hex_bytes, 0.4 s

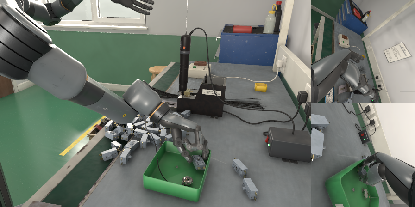R 97 400 560, 18 88 -44, 98 -17 7, 6, tips 17 43 122, 27 86 125, 6 44 75, -13 40 67. L -53 0 1088, 77 18 -62, -52 -39 -76, 96, tips 17 13 122, 29 -106 123, 6 -107 125, -18 -107 121. Camera 431, 0 39 92, 100 0 0

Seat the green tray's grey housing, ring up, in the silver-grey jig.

8047FC806800800800FE280180E8007F6797801800800800800800800800800800800800800000800800800800800800800800800800800800
